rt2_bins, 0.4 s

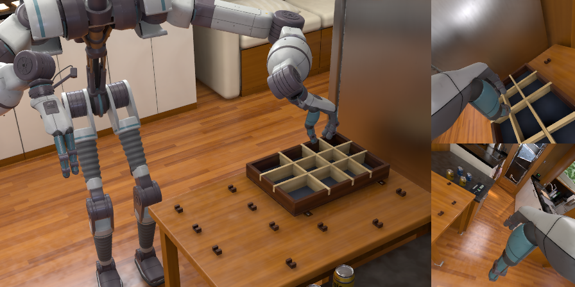R 642 -261 280, 0 0 -100, 100 0 0, 119, tips 21 -14 152, 30 130 154, 6 130 155. L 661 541 141, -1 7 -100, 4 -100 -7, 32, tips 21 -31 153, 29 -83 154, 6 -83 154. Base. Camera 2075 -434 1123, -79 34 -51, 41 91 -3

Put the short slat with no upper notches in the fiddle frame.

0 128 128 128 128 128 128 0 128 128 128 128 128 128 128 128 128 112 114 159 128 128 128 191 128 127 128 129 128 128 128 128 128 128 128 128
